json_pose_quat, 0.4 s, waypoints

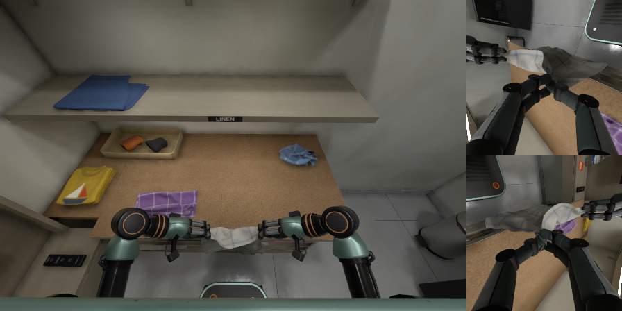R 301 -94 999, 8 71 -70, 8 70 71, 0, tips 0 -7 145, 12 1 145, -12 4 146. L 301 84 999, 10 -71 -70, -9 69 -71, 0, tips 0 12 143, 12 3 144, -12 5 144. Base. Head 0 50. Camera 128 0 1594, 64 0 -77, 0 -100 0
{"right": {"position": [0.301, -0.094, 0.999], "rotation": [0.021, 0.050, 0.921, 0.387], "gripper": 0.000, "thumb": [0.000, -0.007, 0.145], "index": [0.012, 0.001, 0.145], "middle": [-0.012, 0.004, 0.146]}, "left": {"position": [0.301, 0.084, 0.999], "rotation": [0.028, -0.063, 0.920, -0.387], "gripper": 0.000, "thumb": [0.000, 0.012, 0.143], "index": [0.012, 0.003, 0.144], "middle": [-0.012, 0.005, 0.144]}, "base": [0.000, 0.000, 0.000], "head": [0.002, 0.871]}

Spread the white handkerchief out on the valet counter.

{"right": {"position": [0.321, -0.096, 0.972], "rotation": [0.021, 0.050, 0.929, 0.366], "thumb": [0.000, 0.018, 0.130], "index": [0.012, -0.015, 0.136], "middle": [-0.012, -0.014, 0.136]}, "left": {"position": [0.321, 0.085, 0.971], "rotation": [0.026, -0.063, 0.928, -0.366], "thumb": [0.000, -0.007, 0.133], "index": [0.012, 0.016, 0.136], "middle": [-0.012, 0.019, 0.135]}}
